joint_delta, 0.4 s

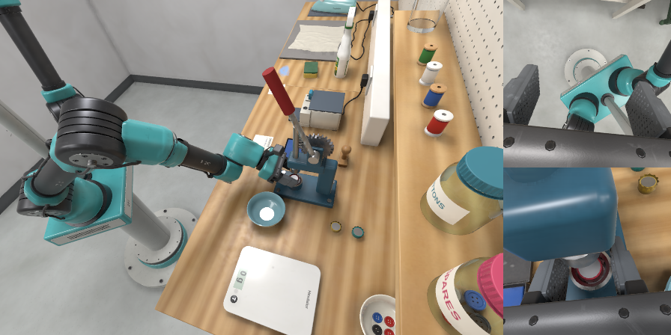R joints 11 42 106 -140 50 -37, 767 -382 948, 73 -52 -45, -58 -81 1, 46. L joints -60 -1 90 -13 83 -163, 333 36 1442, 26 -33 -91, -67 -74 7, 94. Camera 586 -786 1572, 8 61 -79, 95 -28 -12

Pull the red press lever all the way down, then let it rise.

R494490517504507502500
